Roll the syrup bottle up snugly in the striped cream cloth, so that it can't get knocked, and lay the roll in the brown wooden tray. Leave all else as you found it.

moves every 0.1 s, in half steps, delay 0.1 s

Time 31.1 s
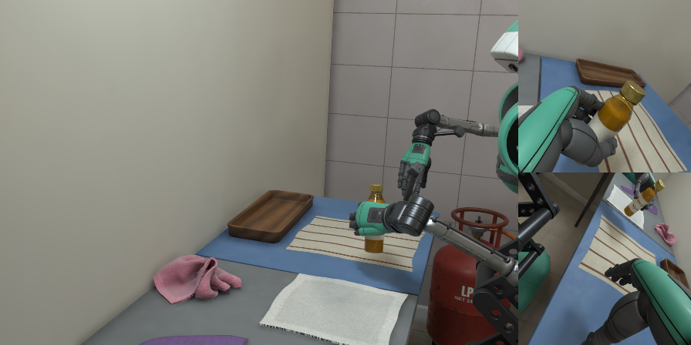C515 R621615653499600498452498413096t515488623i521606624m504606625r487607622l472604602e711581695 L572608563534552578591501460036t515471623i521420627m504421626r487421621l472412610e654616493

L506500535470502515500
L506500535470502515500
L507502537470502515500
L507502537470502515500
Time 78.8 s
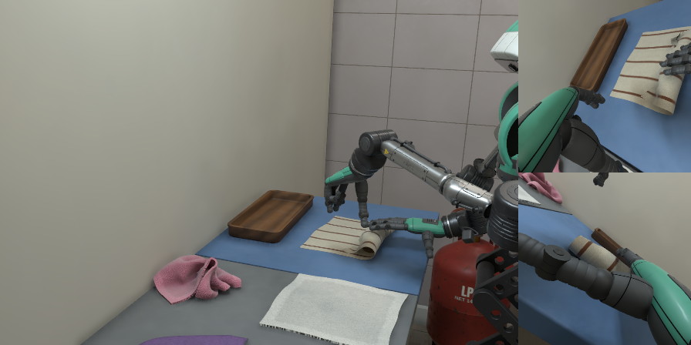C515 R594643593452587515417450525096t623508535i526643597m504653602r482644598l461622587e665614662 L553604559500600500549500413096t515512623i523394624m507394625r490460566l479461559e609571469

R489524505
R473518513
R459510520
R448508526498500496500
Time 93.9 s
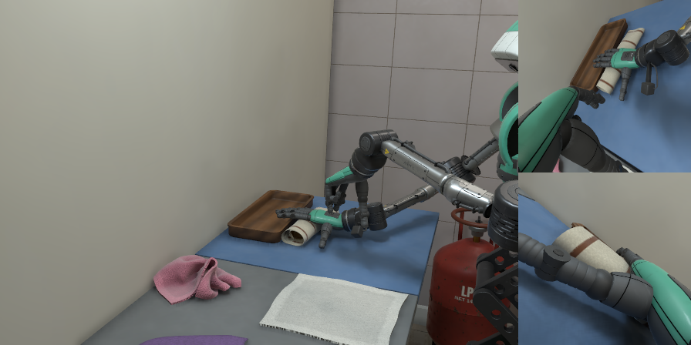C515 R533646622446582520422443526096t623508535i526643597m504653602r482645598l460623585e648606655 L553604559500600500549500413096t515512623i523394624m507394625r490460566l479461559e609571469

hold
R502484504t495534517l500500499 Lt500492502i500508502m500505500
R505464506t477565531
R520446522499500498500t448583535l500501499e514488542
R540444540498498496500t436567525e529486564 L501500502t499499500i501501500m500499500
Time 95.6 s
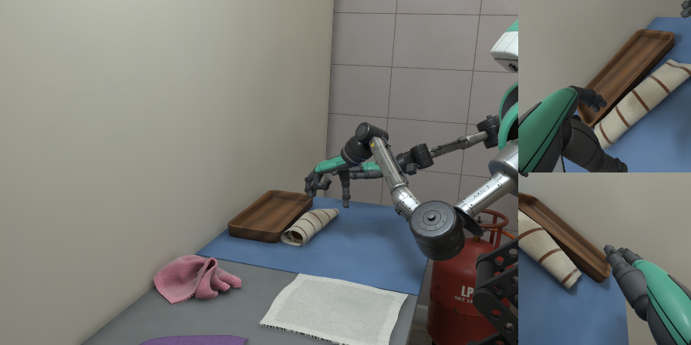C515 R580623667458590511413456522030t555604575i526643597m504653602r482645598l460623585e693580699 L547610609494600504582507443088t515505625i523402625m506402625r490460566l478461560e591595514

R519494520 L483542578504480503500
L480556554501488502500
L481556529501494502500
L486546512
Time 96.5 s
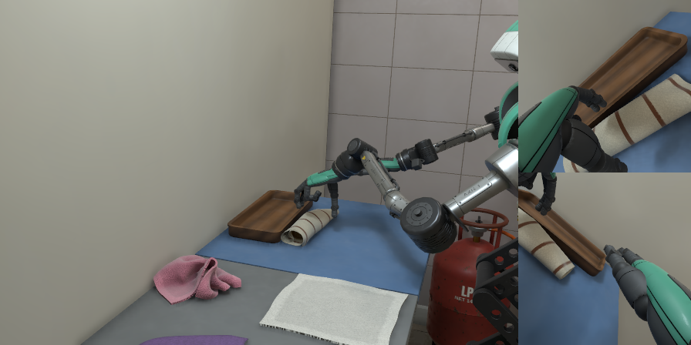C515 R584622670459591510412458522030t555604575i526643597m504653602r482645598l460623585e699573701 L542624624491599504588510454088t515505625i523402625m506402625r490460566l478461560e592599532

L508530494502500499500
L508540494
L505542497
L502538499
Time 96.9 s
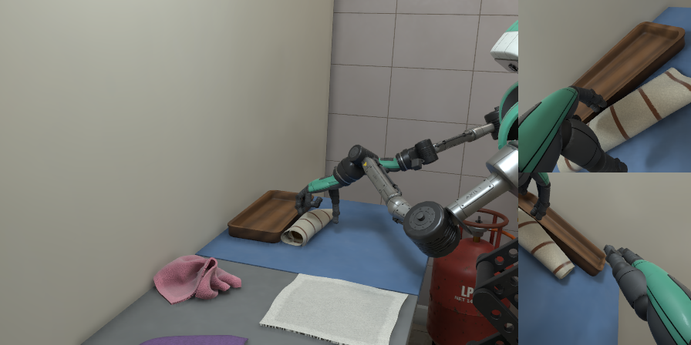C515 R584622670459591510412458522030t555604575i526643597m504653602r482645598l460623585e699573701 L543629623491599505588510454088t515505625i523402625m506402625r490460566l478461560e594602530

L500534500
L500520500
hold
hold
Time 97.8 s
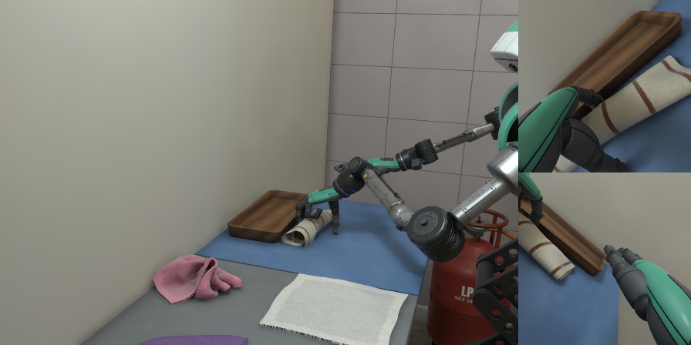C515 R584622670459591510412458522030t555604575i526643597m504653602r482645598l460623585e699573701 L543636623491599505588510454088t515505625i523402625m506402625r490460566l478461560e596603529

Lt500489500i500513500m500512500
Lt500489500i500510500m500512500
Lt500490500i500510500m500512500
Lt500489500i500512500m500512500
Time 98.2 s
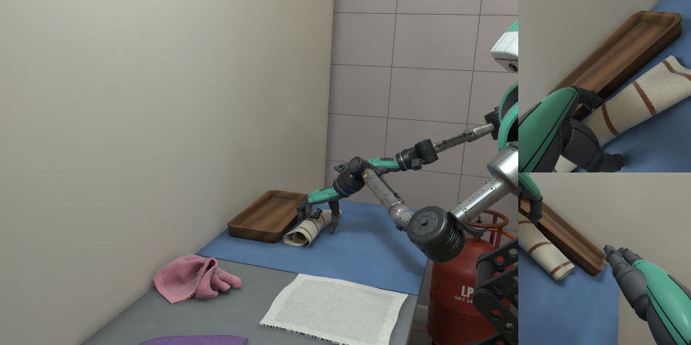C515 R584622670459591510412458522030t555604575i526643597m504653602r482645598l460623585e699573701 L543636623491599505588510454064t515493625i523415626m506414625r490460566l478461560e596603529

Lt500490500i500511500m500512500
Lt500490500i500512500m500512500
Lt500491500i500506500m500506500
Lt500495500i500503500
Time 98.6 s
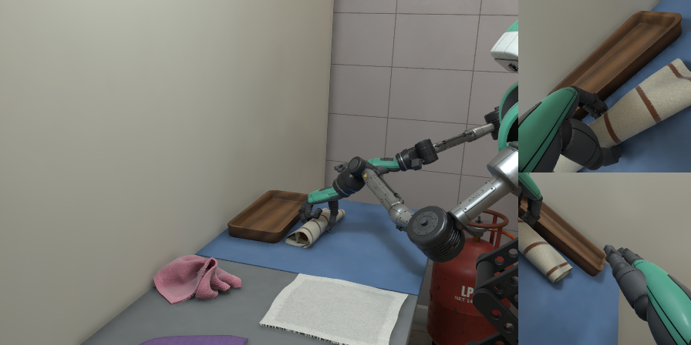C515 R584622670459591510412458522030t555604575i526643597m504653602r482645598l460623585e699573701 L543636623491599505588510454042t515484625i523427626m506426626r490460566l478461560e596603529

Lt500489498i500507498m500507498r500500498l501500499
Lt501477495i499514497m499513496r500500497l501500497
Lt502469491i498518495m499517494
L500500500i498517496r500500497l501500497
L498500501r500500497l501500497
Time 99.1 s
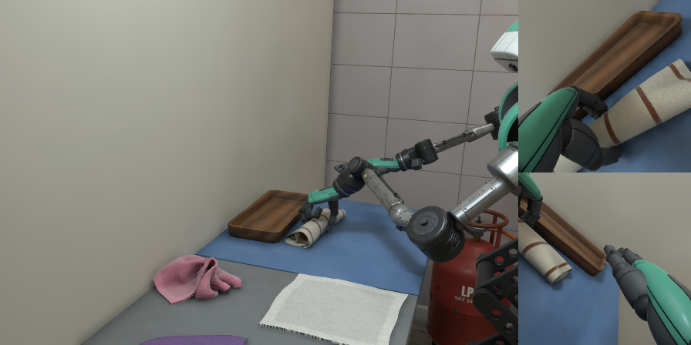C515 R584622670459591510412458522030t555604575i526643597m504653602r482645598l460623585e699573701 L543636623491599505588510454041t515483625i524428626m506427626r490460564l479461557e596603529

L499498503
L499498503r500500497l500500498
L496498502r499500497l500500498
L496498502501500502500m499517494l500500498
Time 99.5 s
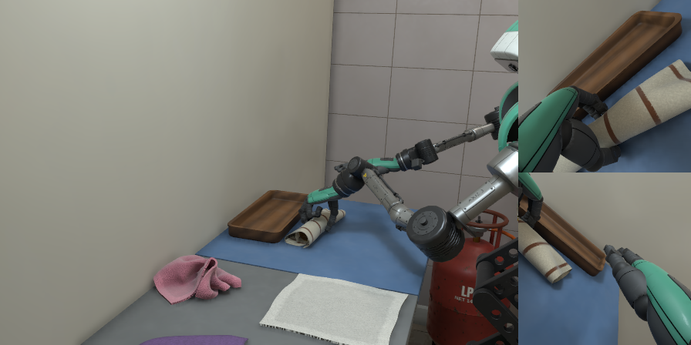C515 R584622670459591510412458522030t555604575i526643597m504653602r482645598l460623585e699573701 L543636624491599505588510454040t515483624i523428626m506427626r491460561l479461555e596603530

L497498504t502469492r500499498l500499498
L497498504r500499498
Li499517496m500517494l500499499
L498498501r500499499l500499499
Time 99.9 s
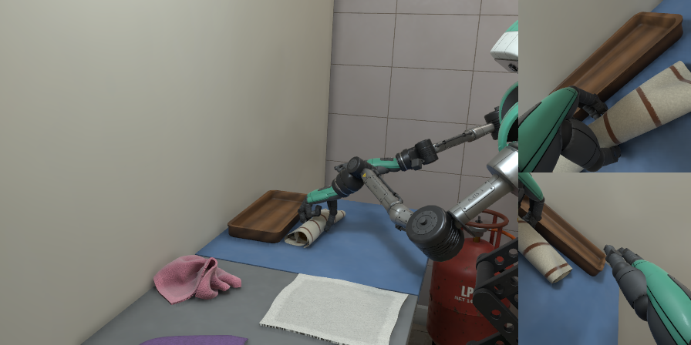C515 R584622670459591510412458522030t555604575i526643597m504653602r482645598l460623585e699573701 L542636624491599505588511454040t515483624i523428626m506427626r490460558l479460552e596603530

hold
Lr500499499l500499499
Lr499499499
Lr499499499
Lr499498499
hold
Lr500499500
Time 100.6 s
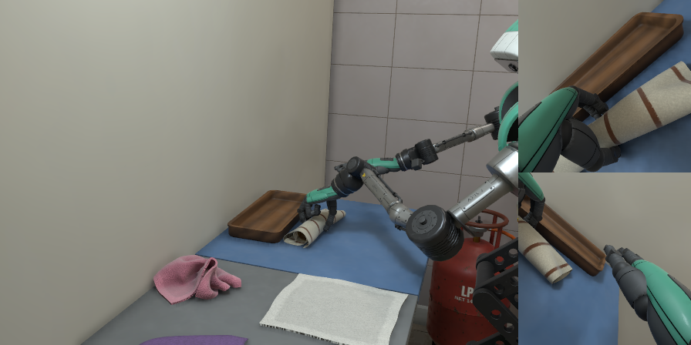C515 R584622670459591510412458522030t555604575i526643597m504653602r482645598l460623585e699573701 L542636624490599505588511454040t515483624i524428626m507427626r490457556l478458551e596603531

hold
hold
hold
L500496500
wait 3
L500478500
L501456497
L501438497
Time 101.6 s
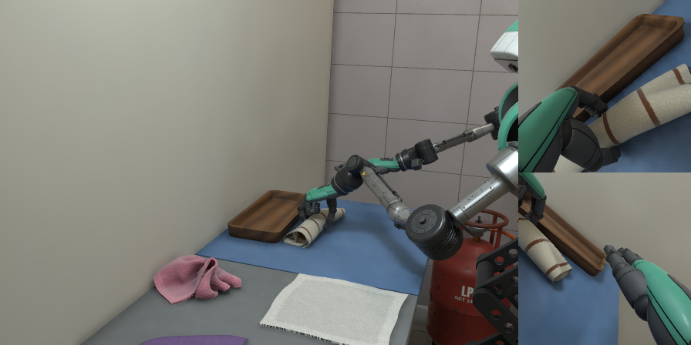C515 R584622670459591510412458522030t555604575i526643597m504653602r482645598l460623585e699573701 L542633624490599505588511454040t515483624i524429626m507427626r490457556l478458551e595603531

L500428500i498517496
L492424506498500501500e477470516
L481430512498498501500e474466524
L459452525498494501500
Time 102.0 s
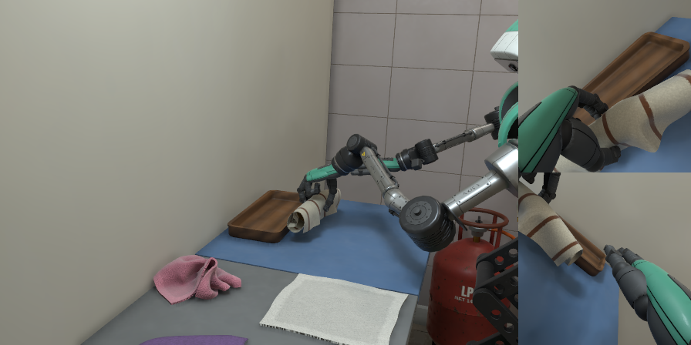C515 R584622670459591511412458522030t555604575i526643597m504653602r482645598l460623585e699573701 L540619625490599505588511454040t515483624i524429626m507427626r490457556l478458551e592599533

L439476539500492500500
L426490545501490502500
L425496546502490504500m499518494
L425498546500490504500
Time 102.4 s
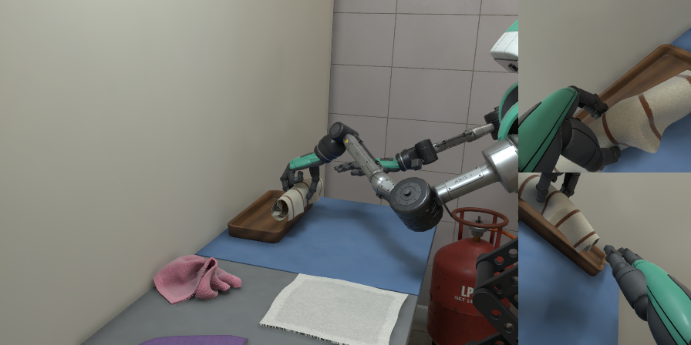C515 R584622670459591511412458522030t555604575i526643597m504653602r482645598l460623585e699573701 L527614633490599504591511460040t515483624i524429626m507427626r490457556l478458551e588592543

L425498546500490504500t503468492
L428506544502490504500e501436575
L438516542501492502500i498517495e506426575
L456530528e509440560
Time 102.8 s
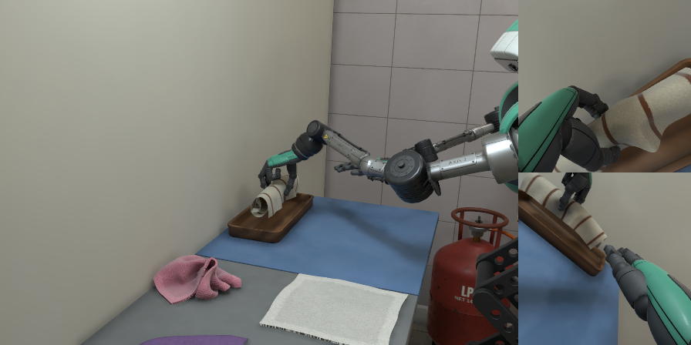C515 R584622670459591511412458522030t555604575i526643597m504653602r482645598l460623585e699573701 L512616642488599504593512466040t515483624i524429626m507427626r490457556l478458551e588580559

L475546517502496504500e512464543
L489554505e512488530
L497550499e512500519
L509542496t502467491e498512496
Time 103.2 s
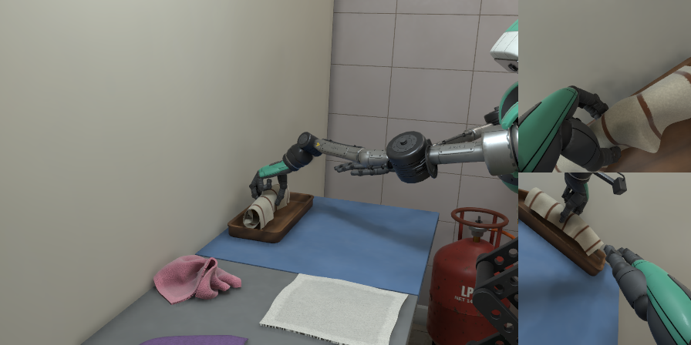C515 R584622670459591511412458522030t555604575i526643597m504653602r482645598l460623585e699573701 L507625645487599504594514469040t515484625i524429625m507428626r490457556l478458551e591571570

L516534492e488520475
L522526491e483520466
L524518490e483518466
L522512491e489518470
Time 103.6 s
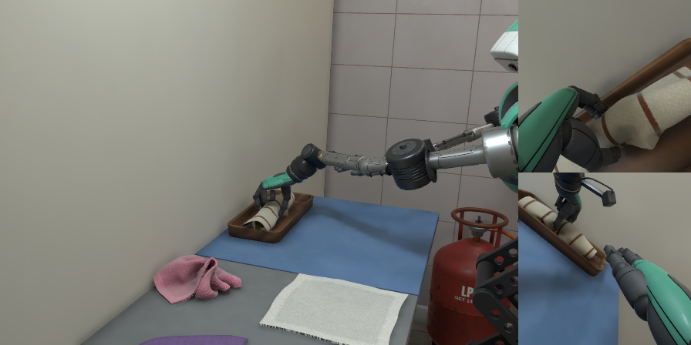C515 R584622670459591510412458522030t555604575i526643597m504653602r482645598l460623585e699573701 L510632644486599505594514469040t515484624i524429625m507428626r490457556l478458551e589575566

L518510491e493516477
L513506494e496510487
Le497504495
hold
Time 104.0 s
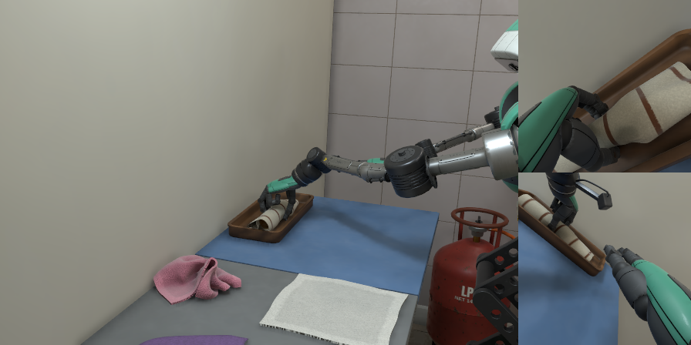C515 R584622670459591510412458522030t555604575i526643597m504653602r482645598l460623585e699573700 L513634642486599504594514469040t514483624i524429625m507428626r490457556l478458551e588578561

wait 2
Lt503470493i498515497m499515495
Lt502483497i499504499m499505497r500502504l500501501
L500498500t501501500i499491500m499492499r500504505l501502506
Lt501508500i500486499m499487499r500502509l501503506
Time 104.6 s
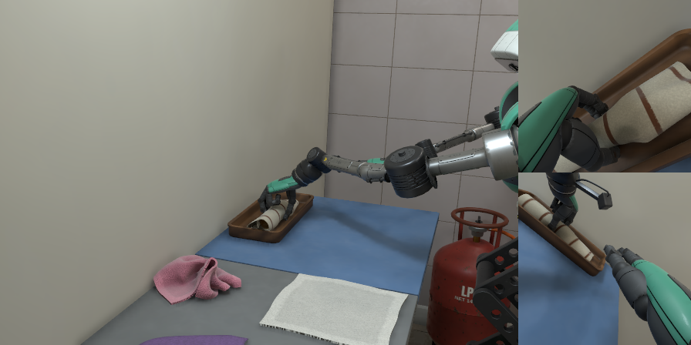C515 R584622670459591510412458522030t555604575i526643597m504653602r482645598l460623585e699573701 L513634642487599504594514469041t514483624i524428626m507427626r490458558l478459551e588578561

L500496500t501510500i500486500m500487500l501501507
L500492500t500509500i500492500m500492500r500499504
L500474500t500503500i500498500m500498500r500500502l500500502
L502456499l500500501
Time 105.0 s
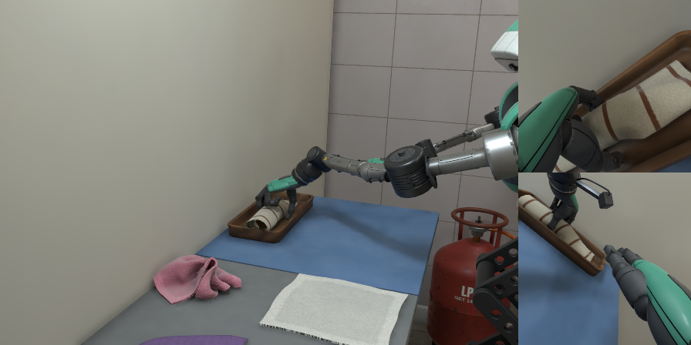C515 R584622670459591510412458522030t555604575i526643597m504653602r482645598l460623585e699573700 L513633642487599504594514469064t515492624i524414626m506413625r490459565l479461559e587578561

L501438497i500501500m500501500
L503430492
L510424475
L522428454e469486433
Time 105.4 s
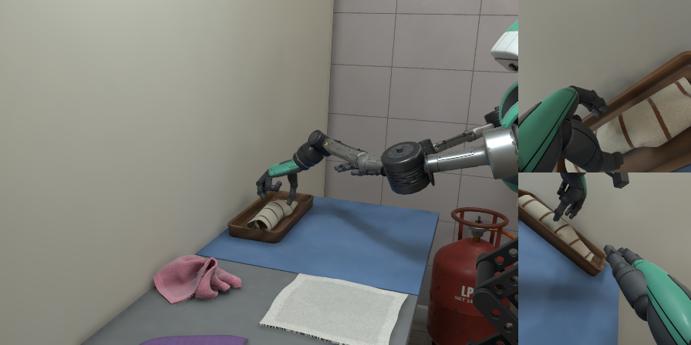C515 R584622670459591510412458522030t555604575i526643597m504653602r482645598l460623585e699573701 L513620641486599505594514469062t515492624i524415625m506414625r490460566l479461560e585575557

L533442430
L542454413
L546462404
L548464403
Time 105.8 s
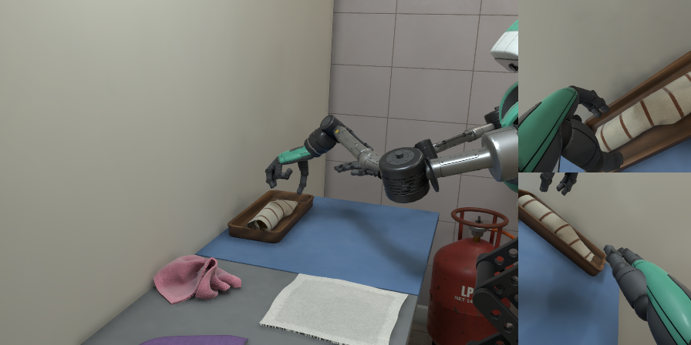C515 R584622670459591510412458522030t555604575i526643597m504653602r482645598l460623585e699573701 L521608626486599505594515469062t515492624i524415625m506414625r490460566l479461560e579574539

L547466405e500494400
L543468412
L534474430497500499500
L524482450
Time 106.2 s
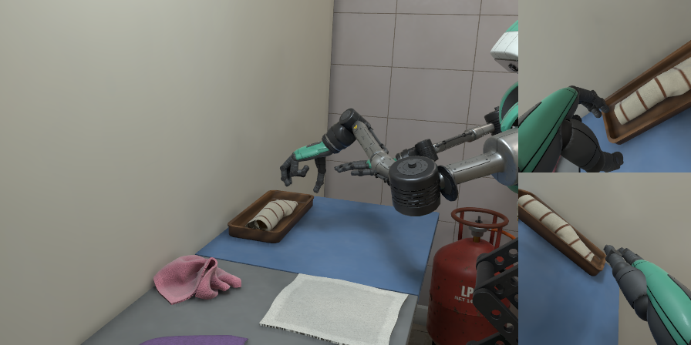C515 R584622670459591510412458522030t555604575i526643597m504653602r482645598l460623585e699573701 L530601608486599505594515469062t515492624i524415625m506414625r490460566l479461560e579574518

L513492476
hold
L500502500
hold
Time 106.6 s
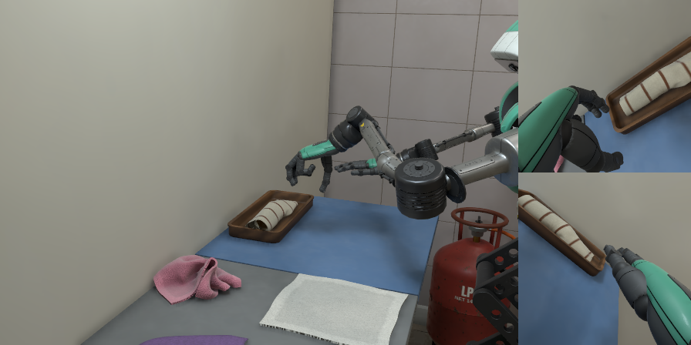C515 R584622670459591510412458522030t555604575i526643597m504653602r482645598l460623585e699573701 L533599603486599504594514469062t515492624i524415625m506414625r490460566l479461560e580573512

hold
hold
hold
hold
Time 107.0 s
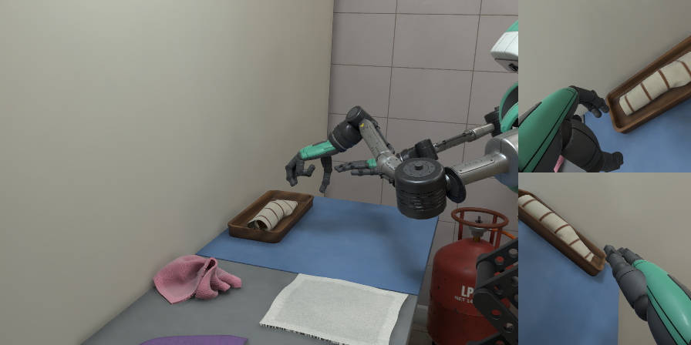C515 R584622670459591511412458522030t555604575i526643597m504653602r482645598l460623585e699573701 L533599603486599504594514469062t515492624i524415625m506414625r490460566l479461560e580573512

hold
hold
hold
hold
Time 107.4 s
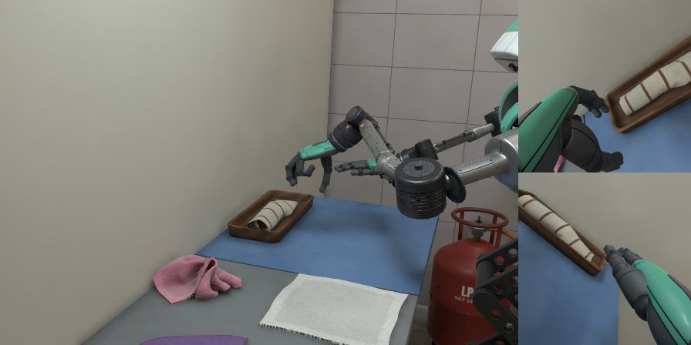C515 R584622670459591510412458522030t555604575i526643597m504653602r482645598l460623585e699573701 L533599603487599504594514469062t515492624i524415625m506414625r490460566l479461560e580573512

done
